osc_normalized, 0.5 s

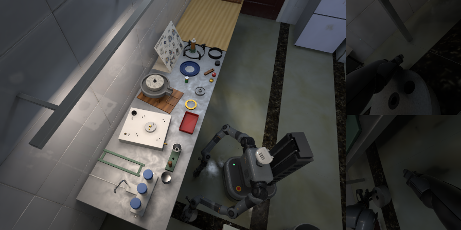R 489 -24 190, 4 99 -10, 46 -11 -88, 28, tips 58 103 74, 33 142 97, 6 153 102, -22 144 97. L 635 297 40, 1 2 -100, -52 -85 -2, 0, tips 58 -103 74, 30 -113 120, 6 -110 124, -18 -106 121. Base. Camera 785 547 2293, -2 -53 -85, -100 3 0

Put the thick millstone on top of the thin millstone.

[0.000, 0.005, 0.002, 0.000, 0.000, 0.000, 0.42, 0.000, 0.000, 0.000, 0.000, 0.000, 0.000, 0.000, 0.000, 0.000, 0.000, 0.000, 0.000, -0.212, -0.403, 0.022, -0.073, 0.043, -0.042, 1.00, 0.000, 0.000, 0.000, 0.000, 0.000, 0.000, 0.000, 0.000, 0.000, 0.000, 0.000, 0.000, 0.000, 0.000, -0.001]
